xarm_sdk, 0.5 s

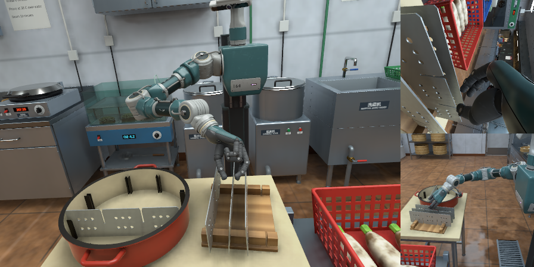R 638 -133 134, 72 -10 -69, 14 99 1, 19, tips 15 30 125, 23 64 125, 6 64 125, -10 40 66, -21 39 60. Camera 1218 -208 495, -93 0 -37, 4 100 -8
arm.set_servo_cartesian([638.2, -133.4, 134.2, 179.3, 46.6, 171.4])
arm.set_gripper_position(171)
arm.move_thumb(15.3, 29.7, 124.6)
arm.move_index(23.2, 64.0, 125.3)
arm.move_middle(6.0, 63.9, 125.3)
arm.move_ring(-10.0, 39.7, 65.6)
arm.move_little(-21.3, 39.2, 59.7)

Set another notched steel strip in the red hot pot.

arm.set_servo_cartesian([641.1, -133.7, 99.2, 179.4, 46.5, 171.4])
arm.move_thumb(15.5, 29.7, 124.6)
arm.move_middle(6.0, 63.1, 125.4)
arm.move_ring(-9.9, 39.7, 65.2)
arm.move_little(-21.0, 39.3, 59.8)
